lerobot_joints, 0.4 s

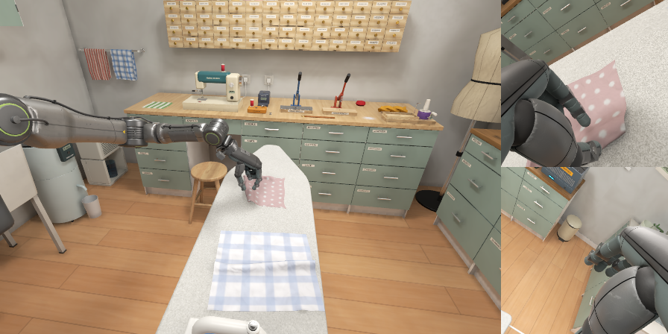R joints 121 7 36 13 -115 27, 709 45 1567, 0 0 -100, 100 0 0, 114, tips 18 -13 147, 25 124 148, 5 125 149, -15 125 145, -33 123 122. L joints 5 65 98 51 -64 25, 574 646 930, 0 1 -100, -97 -24 0, 10, tips 18 -36 148, 18 -76 149, 8 -52 88, -12 -48 78, -26 -47 71. Torso joints 772. Camera 686 -169 1469, -11 87 -48, 99 14 1
{"right_j1.pos": 120.9, "right_j2.pos": 6.7, "right_j3.pos": 35.5, "right_j4.pos": 13.4, "right_j5.pos": -115.1, "right_j6.pos": 26.9, "right_grip.pos": 100, "right_thumb_x.pos": 17.7, "right_thumb_y.pos": -12.6, "right_thumb_z.pos": 147.0, "right_index_x.pos": 25.1, "right_index_y.pos": 124.1, "right_index_z.pos": 148.4, "right_middle_x.pos": 4.7, "right_middle_y.pos": 124.6, "right_middle_z.pos": 149.1, "right_ring_x.pos": -14.9, "right_ring_y.pos": 125.1, "right_ring_z.pos": 144.7, "right_little_x.pos": -33.4, "right_little_y.pos": 122.9, "right_little_z.pos": 122.4, "left_j1.pos": 5.2, "left_j2.pos": 65.4, "left_j3.pos": 98.3, "left_j4.pos": 50.7, "left_j5.pos": -64.3, "left_j6.pos": 25.4, "left_grip.pos": 9, "left_thumb_x.pos": 18.0, "left_thumb_y.pos": -35.8, "left_thumb_z.pos": 147.9, "left_index_x.pos": 18.2, "left_index_y.pos": -75.8, "left_index_z.pos": 149.2, "left_middle_x.pos": 7.5, "left_middle_y.pos": -51.8, "left_middle_z.pos": 88.2, "left_ring_x.pos": -12.0, "left_ring_y.pos": -47.8, "left_ring_z.pos": 78.3, "left_little_x.pos": -25.7, "left_little_y.pos": -46.8, "left_little_z.pos": 70.6, "t1.pos": 771.6}

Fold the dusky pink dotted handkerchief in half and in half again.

{"right_j1.pos": 120.9, "right_j2.pos": 6.7, "right_j3.pos": 35.5, "right_j4.pos": 13.4, "right_j5.pos": -115.1, "right_j6.pos": 26.9, "right_grip.pos": 100, "right_thumb_x.pos": 17.7, "right_thumb_y.pos": -12.6, "right_thumb_z.pos": 147.0, "right_index_x.pos": 25.1, "right_index_y.pos": 124.1, "right_index_z.pos": 148.4, "right_middle_x.pos": 4.7, "right_middle_y.pos": 124.6, "right_middle_z.pos": 149.1, "right_ring_x.pos": -14.9, "right_ring_y.pos": 125.1, "right_ring_z.pos": 144.7, "right_little_x.pos": -33.4, "right_little_y.pos": 122.9, "right_little_z.pos": 122.4, "left_j1.pos": 5.6, "left_j2.pos": 59.7, "left_j3.pos": 99.9, "left_j4.pos": 42.4, "left_j5.pos": -66.1, "left_j6.pos": 29.4, "left_grip.pos": 11, "left_thumb_x.pos": 18.5, "left_thumb_y.pos": -34.9, "left_thumb_z.pos": 148.0, "left_index_x.pos": 18.1, "left_index_y.pos": -76.9, "left_index_z.pos": 149.3, "left_middle_x.pos": 7.4, "left_middle_y.pos": -51.6, "left_middle_z.pos": 88.2, "left_ring_x.pos": -12.1, "left_ring_y.pos": -47.9, "left_ring_z.pos": 78.5, "left_little_x.pos": -25.0, "left_little_y.pos": -46.9, "left_little_z.pos": 70.8, "t1.pos": 771.6}
